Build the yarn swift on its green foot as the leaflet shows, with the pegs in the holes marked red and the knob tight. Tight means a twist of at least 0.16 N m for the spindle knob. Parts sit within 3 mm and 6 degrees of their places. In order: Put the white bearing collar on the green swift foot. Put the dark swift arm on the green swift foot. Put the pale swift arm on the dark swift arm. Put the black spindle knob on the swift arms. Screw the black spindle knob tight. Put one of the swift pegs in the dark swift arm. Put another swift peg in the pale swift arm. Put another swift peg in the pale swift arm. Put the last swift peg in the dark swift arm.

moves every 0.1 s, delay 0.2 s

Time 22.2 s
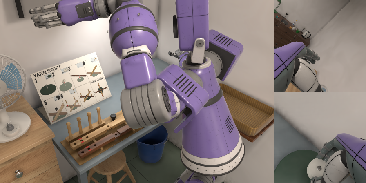C535 R579732646492600506557499582038t516520624i524572625m506573625r490542556e592692551 L442556435424520562562494578096t515512623i521394624m504394625r487393622e506586364

R499514500
R500516500
R500513500
R500509500
R500505500501500500500
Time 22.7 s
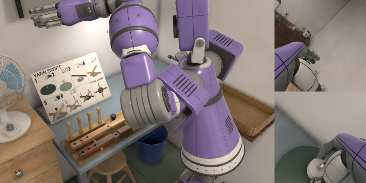C535 R579739646492600506557499582038t516520624i524572625m506573625r490542556e591693550 L442556435424520562562494578096t515512623i521394624m504394625r487393622e506586364

hold
hold
hold
R499501499
R497501498
R495501495
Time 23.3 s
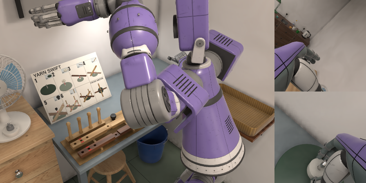C535 R579740646492599507557499582038t516520624i524572625m506573625r490542556e591693550 L442556435424520562562494578096t515512623i521394624m504394625r487393622e506586364

R492501492
R488501489
R484501486t503527492i497478494m500479492r500501500
R481501484t503527491i497478495m500479493
R479501483
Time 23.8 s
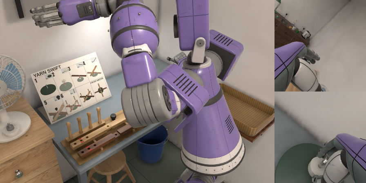C535 R578740645493599508557497582038t515526623i525578626m506579627r490542556e590694548 L443556435424520562562494578096t515512623i521394624m504394625r487393622e506586364

R481501485
R481501486
R482501486
R481501485e497504494
R481501485
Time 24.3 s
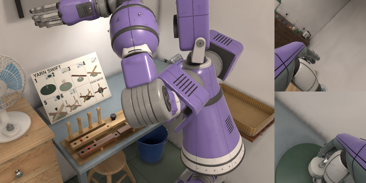C535 R571740639493599508557497582038t513526623i524578626m506579626r490543556e588697544 L443556435424520562562494578096t515512623i521394624m504394625r487393622e506586364

R481501485
R482501486
R484501487
R487501490
R490501492
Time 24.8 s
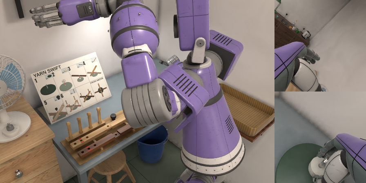C535 R565740634493599508557497582038t513526623i524578626m506579626r490543556e587699541 L443556435424520562562494578096t515512623i521394624m504394625r487393622e506586364

hold
R492501495
hold
hold
R496501498t502513497i499488499m500488498
R499501500t501500500i500499500m500499500
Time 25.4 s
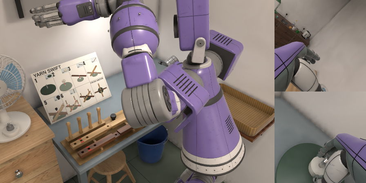C535 R564740633494599508557497582038t513526623i524578626m506580626r490543556e586700540 L443556435424520562562494578096t515512623i521394624m504394625r487393622e506586364

R499501501t500499500i500501500m500501500
R499501500t500499500i500502500m500502500
Rt500499500i500502500m500502500
Rt501498500i500503500m500502500
Rt502487500i499507499m501508499r500498504
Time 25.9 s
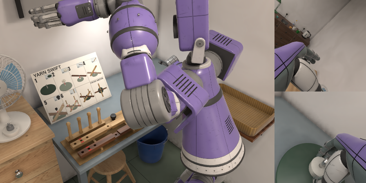C535 R564740633493599507557498582043t513524624i525581626m506582626r490543556e586699541 L442556434424520562562494578096t515512623i521394624m504394625r487393622e506586364

Rt502485500i499507499m501511499r500499505
Rt501488501i499503500r500499505
Rt501502501i500499500m500499500r500498507
R500498500t501507501i500493500m500490500
R500495500t500506500i500490500m500488500
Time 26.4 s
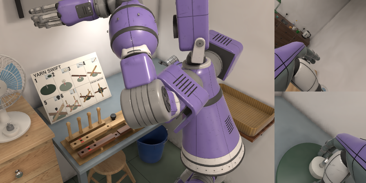C535 R564741633492599507557499582066t514509624i524588626m507592625r490542561e586699541 L442556435424520562562494578096t515512623i521394624m504394625r487393622e506586364

R500489501t500504500i500496500m500488500r500500501
R500483501i500495500m500495500
R499476499t500503499i500498499m500498499
R499470498500499500500t501512498i499493499m500494498r500500498
R497465496500498500500t501513498i499493499m500494499r500500497
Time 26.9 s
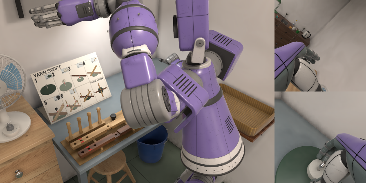C535 R564735633492599507557499582046t515517625i524578626m507579626r490540566e586699541 L442556435424520562562494578096t515512623i521394624m504394625r487393622e506586364

R495462492499497500500t500497501i500500501m500499501r500501500
R490462485499495501500i501503501r500500502
R486463478499492502500r500500502
R481469470499490503500e503504494
R477474464499488504500e502506491
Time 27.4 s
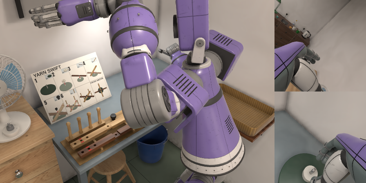C535 R561717628491599506552499586041t515520625i524576626m507576625r490540566e586698543 L442556435424520562562494578096t515512623i521394624m504394625r487393622e506586364

R473482459499487504500e500508486
R471486456499486504500
R470492455499486504500
R469495453499486504500
R469498453499486503500
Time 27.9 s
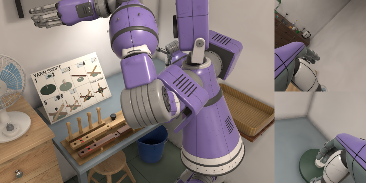C535 R549706611484599504534502594043t515518625i524576626m507577626r490540566e587701537 L442556435424520562562494578096t515512623i521394624m504394625r487393622e506586364

R469500453499486504500
R470502454499487504500e500507479
R470503454499487504500e508504486
R469505453499486504500e511503489
R469506453499486504500e506504486
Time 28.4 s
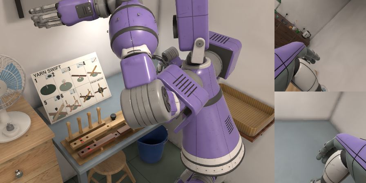C535 R533705587478597499511504599043t515518625i524576626m507577626r490540566e585706526 L442556435424520562562494578096t515512623i521394624m504394625r487393622e506586364

R470507454498486504500e507502490
R469508453498486504500e508501492
R470509455499486504500e505502490
R470511454499486504500e504502491
R470512454499486504500e504501497
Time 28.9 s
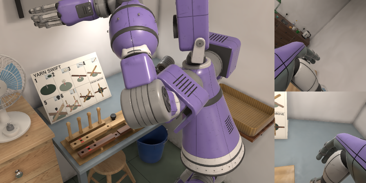C535 R516708560472596491484505599043t515518625i524576626m507577626r490540566e589707520 L442556434424520562562494578096t515512623i521394624m504394625r487393622e506586364

R470511456499486505500e501501496
R471513456499486504500e498502490
R470514456499487504500e497500498
R470516456499487504500e497499502
R472518457499486504500e495501499
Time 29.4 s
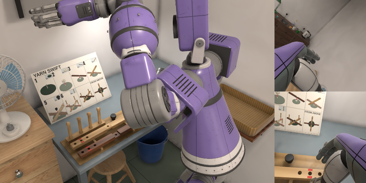C535 R500714536469594483459504591043t515518625i524576626m507577626r490540566e590708516 L442556435424520562562494578096t515512623i521394624m504394625r487393622e506586364

R472519459499487504500e494501503
R474521461499488504500e493500505
R478521467500491504500e493500501
R482520473499493503500e494500500
R487515482499495502500e494499505
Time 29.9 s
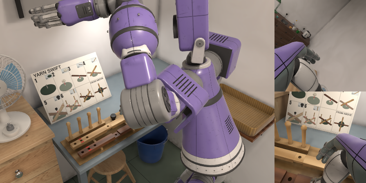C535 R486724515468591475440501580043t515518625i524576626m507577626r490540566e586708517 L442556435424520562562494578096t515512623i521394624m504394625r487393622e506586364

R492510490500497501500e495498508
R497507495e498499506
hold
hold
R500504501
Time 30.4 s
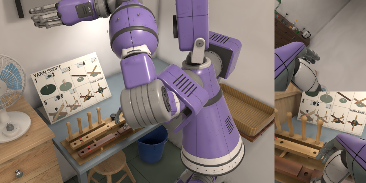C535 R481730508468591473435500576043t515518625i524576626m507577626r490540566e584708519 L442556435424520562562494578096t515512623i521394624m504394625r487393622e506586364

R500508501
R500514501
R499519501
R500522500
R500520500
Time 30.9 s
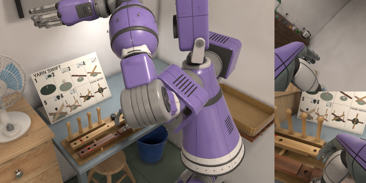C535 R481733508468591473435500576043t515518625i524576626m507577626r490540566e584708519 L442556435424520562562494578096t515512623i521394624m504394625r487393622e506586364

R501515500
R500509500t500505500i500496500m500497500
R500504500t500507500i500494500m500494500
Rt500507500i500494500
Rt500506500i500494500m500494500
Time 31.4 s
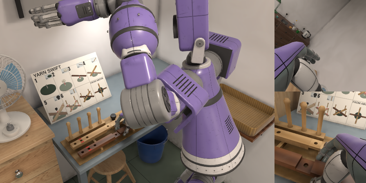C535 R481742508468591473435500576039t515520625i524574626m506575626r490540566e586708518 L442556435424520562562494578096t515512623i521394624m504394625r487393622e506586364

Rt500502500i500499500m500494500
Rt500505499i499496499m500497499
Rt501516496i499492498m499494497r500500498
Rt502525492i498487497m499490496r500500497
Rt502527491i498487497m499488496r500500497
Rt502527491i498485496m500487495r500500497
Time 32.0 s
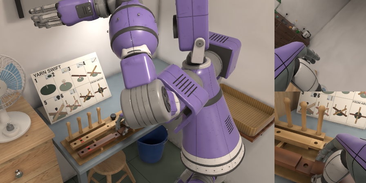C535 R481742508468591473435500576030t515525625i524570626m506570626r490540566e586708518 L442556435424520562562494578096t515512623i521394624m504394625r487393622e506586364

R500497501r500500497
R500493501r500500497
R500484501500502500500r500500497
R501475503500504500500e495500500
R502466506500507500500t503526491r500501497e493500499
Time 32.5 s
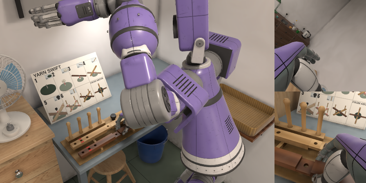C535 R481741508468591473435500576028t515526625i523569626m507570625r490540561e586708518 L442556435424520562562494578096t515512623i521394624m504394625r487393622e506586364

R503459509500510501500e488499505
R504457513500513501500e485498507
R506456518500516500500i499486496r500501499e481497512
R508459523500518500500e480495513
R511463527500519500500e482496509
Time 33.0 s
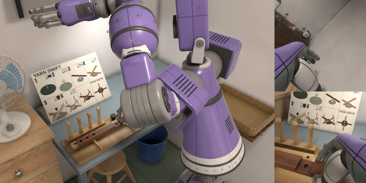C535 R482726511464591477445500583028t514526624i523569626m507569625r490541557e582708519 L442556435424520562562494578096t515512623i521394624m504394625r487393622e506586364

R513468532500519500500t504526491r500501499e486498504
R515472534500520500500e488498502
R516477537500520500500e491498504
R517481538501519501500e494497506
R519486540501520500500e497498508
